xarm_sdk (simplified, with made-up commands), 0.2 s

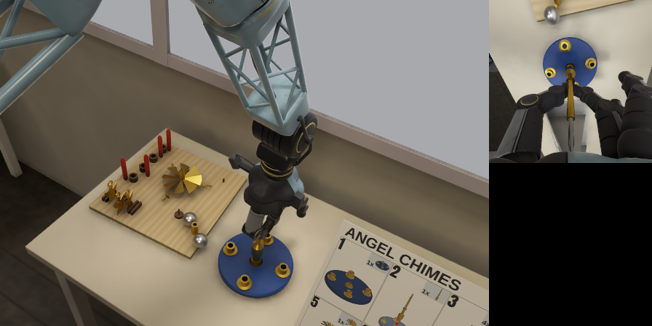R 564 -458 149, 1 -1 -100, 83 -56 1, 0, tips 0 -10 174, 30 95 176, 0 6 175, -30 95 176. Camera 24 -406 852, 72 1 -70, 10 -99 9
arm.set_servo_cartesian([564.2, -458.2, 149.0, 179.6, 0.1, 55.6])
arm.set_gripper_position(0)
arm.move_thumb(0.0, -9.7, 173.9)
arm.move_index(30.3, 94.5, 176.1)
arm.move_middle(0.0, 6.2, 175.5)
arm.move_ring(-30.3, 94.5, 176.1)

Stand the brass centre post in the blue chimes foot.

arm.set_servo_cartesian([566.5, -452.6, 146.8, 179.6, -0.1, 27.0])
arm.move_thumb(0.0, 16.4, 158.7)
arm.move_index(30.3, 94.9, 176.6)
arm.move_middle(0.0, -31.9, 149.1)
arm.move_ring(-30.3, 94.9, 176.6)
